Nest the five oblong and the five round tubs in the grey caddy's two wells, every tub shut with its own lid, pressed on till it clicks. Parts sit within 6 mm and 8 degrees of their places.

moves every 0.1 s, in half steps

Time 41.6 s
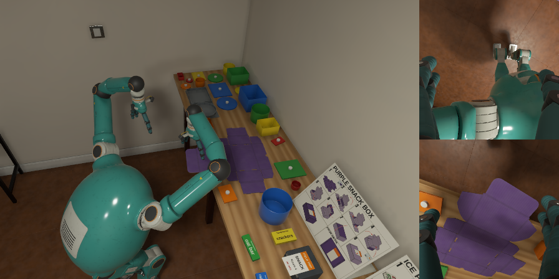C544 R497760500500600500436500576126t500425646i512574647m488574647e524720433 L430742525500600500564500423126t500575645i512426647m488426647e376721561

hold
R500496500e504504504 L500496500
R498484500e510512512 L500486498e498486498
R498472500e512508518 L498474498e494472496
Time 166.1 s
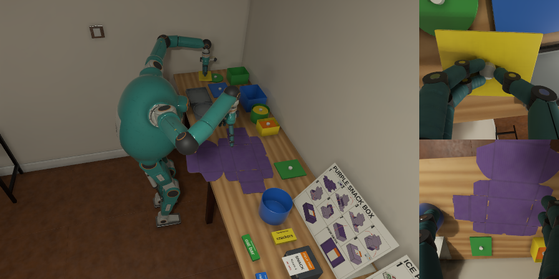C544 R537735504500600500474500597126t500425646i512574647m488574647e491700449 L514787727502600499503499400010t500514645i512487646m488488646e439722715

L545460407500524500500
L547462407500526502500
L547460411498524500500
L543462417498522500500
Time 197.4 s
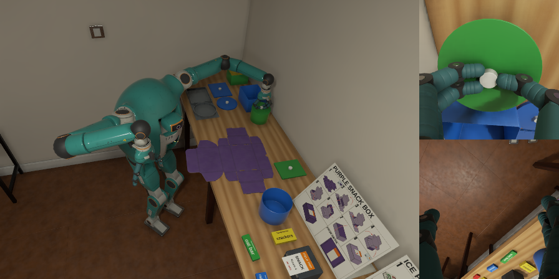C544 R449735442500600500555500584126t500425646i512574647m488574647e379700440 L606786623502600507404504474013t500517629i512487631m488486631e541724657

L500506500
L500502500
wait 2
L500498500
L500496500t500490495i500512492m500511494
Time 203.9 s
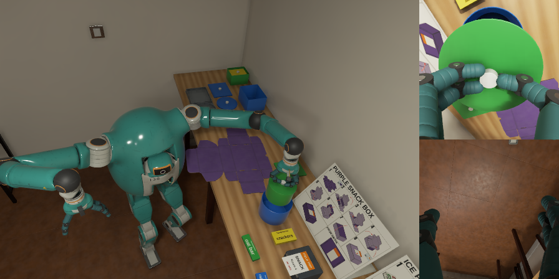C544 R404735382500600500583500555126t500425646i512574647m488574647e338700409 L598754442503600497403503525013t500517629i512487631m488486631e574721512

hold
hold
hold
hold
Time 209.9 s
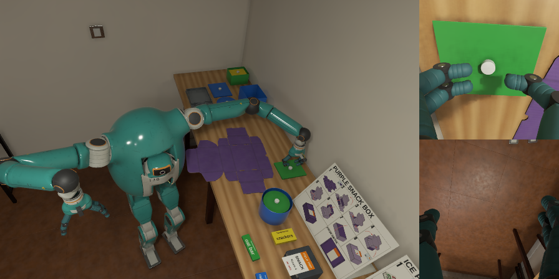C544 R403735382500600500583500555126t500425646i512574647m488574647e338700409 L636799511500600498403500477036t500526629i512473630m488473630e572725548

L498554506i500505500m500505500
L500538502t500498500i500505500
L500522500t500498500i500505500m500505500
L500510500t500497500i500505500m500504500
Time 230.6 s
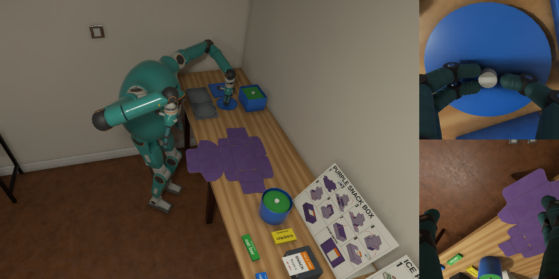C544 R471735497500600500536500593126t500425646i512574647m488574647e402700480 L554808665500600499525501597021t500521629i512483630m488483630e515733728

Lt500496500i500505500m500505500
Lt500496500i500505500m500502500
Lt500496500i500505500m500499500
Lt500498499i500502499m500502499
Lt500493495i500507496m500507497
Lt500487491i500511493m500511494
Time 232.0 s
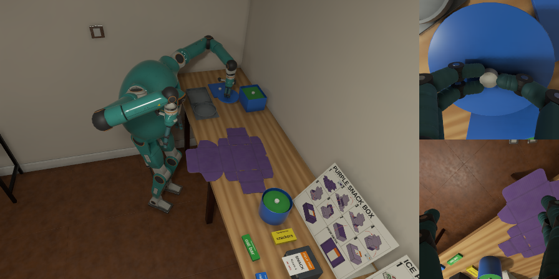C544 R471735497500600500536500593126t500425646i512574647m488574647e402700480 L553787660500600498530501595013t500517629i512487631m488487631e515725727

L498418470500508500500i500514492
L500424472500508500500
L500442478500506502500
L500462484500504502500
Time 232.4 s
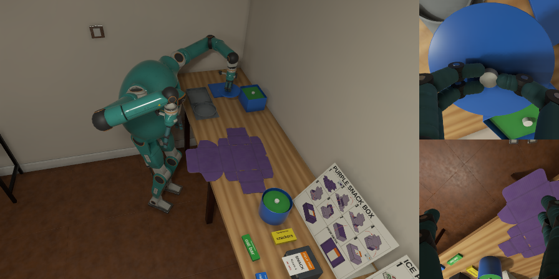C544 R471735497500600500536500593126t500425646i512574647m488574647e402700480 L553772655500600498535502594013t500517629i512487631m488487631e519722723

L500480492
hold
hold
hold
B501498499
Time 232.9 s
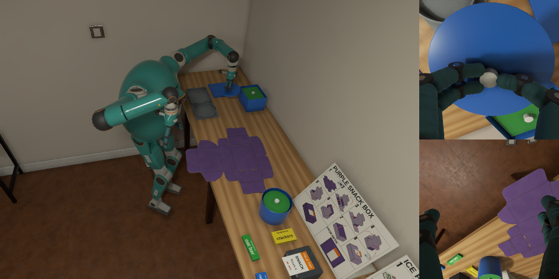C544 R471735497500600500536500593126t500425646i512574647m488574647e402700480 L553771654500600498536502593013t500517629i512487631m488487631e520722722

B503494497
B507488494
B510482491
B513476489
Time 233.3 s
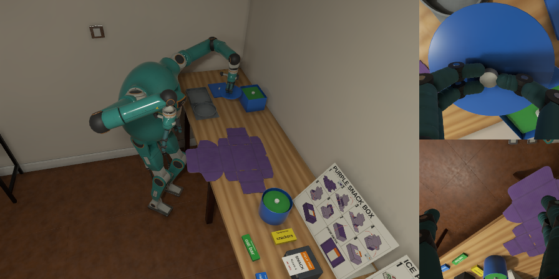C544 R470735489500600500538500592126t500425646i512574647m488574647e401700475 L555771645499600498538502593013t500517629i512487631m488487631e523722715

B516472486
B518469484
B519466483
B519465483
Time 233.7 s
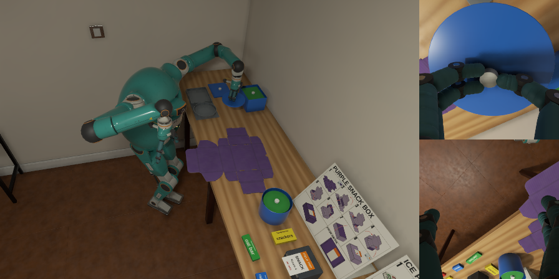C544 R467735474500600500542500591126t500425646i512574647m488574647e397700462 L558771626499600498542502591013t500517629i512487631m488487631e530722696

Li500514491m500514492 B519466483
B518467484
B517470485
B515474487
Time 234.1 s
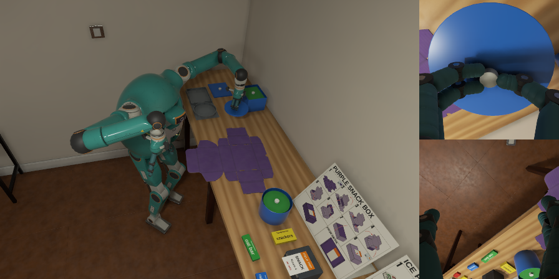C544 R461735454500600500547500588126t500425646i512574647m488574647e391700447 L561771601499600499546501589013t500517629i512487631m488487631e536722674

B512478489
B509483492
B506489495
hold
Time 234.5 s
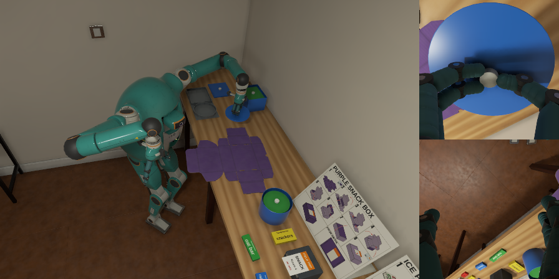C544 R459735446500600500549500587126t500425646i512574647m488574647e388700440 L562771590499600499548501588013t500517629i512487631m488487631e539722663

B503497498
B507492495
B512484491
B517477488
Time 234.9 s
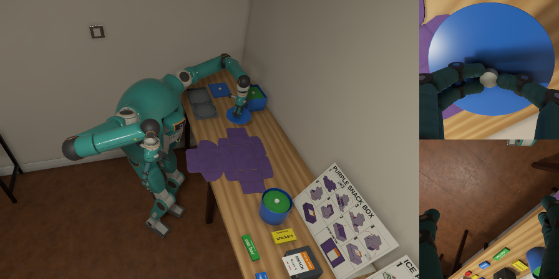C544 R457735441500600499550501586126t500425646i512574647m488574647e387700436 L563771583499600498550502587013t500517629i512487631m488487631e541722657

B521472485
Lt500487493i500514490 B524469483
B525467482
B526466482
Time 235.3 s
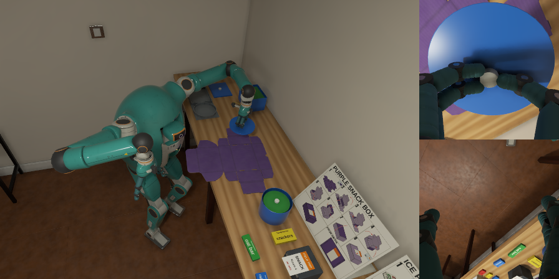C544 R453735422500600500555500584126t500425646i512574647m488574647e383700422 L566771559499600499555502584013t500517629i512487631m488487631e548722635

B526467482
B524469483
B521472485
B518476488
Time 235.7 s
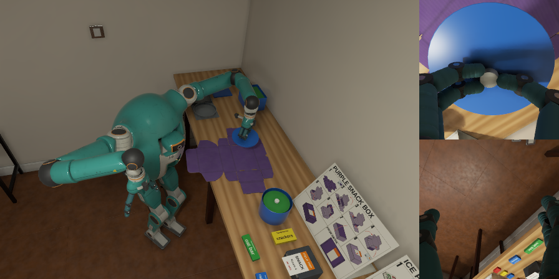C544 R448735404500600500559500581126t500425646i512574647m488574647e378700408 L568771535499600499559501581013t500517629i512487631m488487631e553722612

B514482490
B509489494
B504495497
B504496497
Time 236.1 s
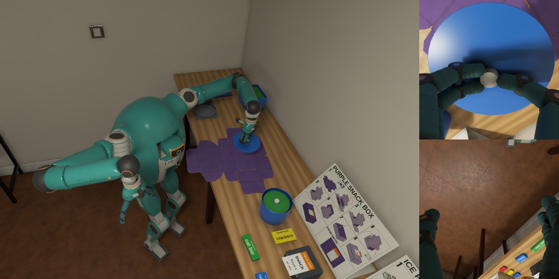C544 R447735399500600500560500580126t500425646i512574647m488574647e376700402 L569771528499600499560501580013t500517629i512487631m488487631e555722602

B509492494
B517484490
B524477486
B529471482
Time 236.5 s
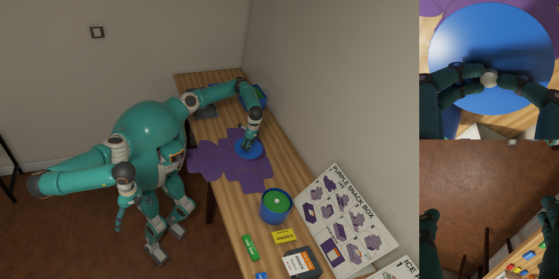C544 R444735388500600500563500578126t500425646i512574647m488574647e374700395 L571771513499600499563502578013t500517629i512487631m488487631e559722590

B533468480
B534467479
B534467479
B532468480
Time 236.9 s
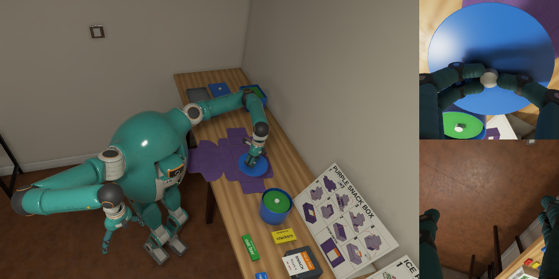C544 R439735367500600500568500573126t500425646i512574647m488574647e369700379 L573771484499600499568502574013t500517629i512487631m488487631e566722562

B529472483
B524477485
B518483489
B511489493
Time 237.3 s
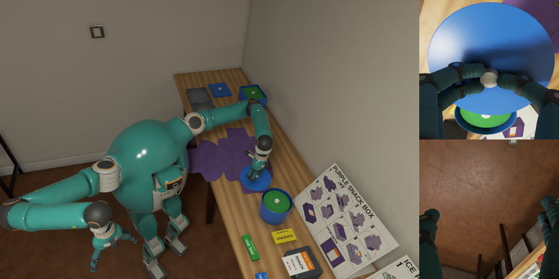C544 R435735355500600500571500571126t500425646i512574647m488574647e365700368 L573771466499600499570501571013t500517629i512487631m488487631e571722541

hold
hold
hold
hold
